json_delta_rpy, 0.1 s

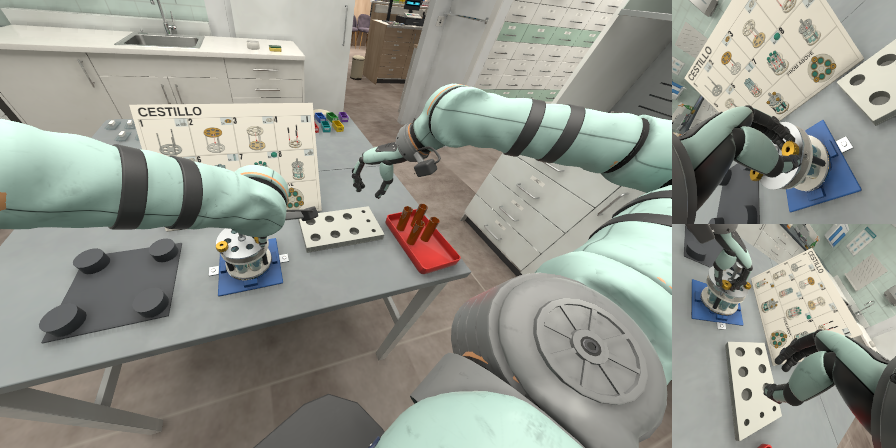R 397 -371 202, 0 0 -100, 94 34 0, 28, tips 13 19 104, 20 60 105, 5 59 105. L 467 -149 118, 0 0 -100, -100 10 0, 15, tips 13 -26 104, 20 -53 105, 5 -54 105. Base. Camera 139 -55 498, 52 -47 -71, -60 -80 9

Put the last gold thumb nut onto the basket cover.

{"left": {"position": {"x": 0.1, "y": -0.3, "z": -0.6}, "rotation": {"roll": 0.0, "pitch": 0.0, "yaw": -0.8}, "grip": 0.00}}
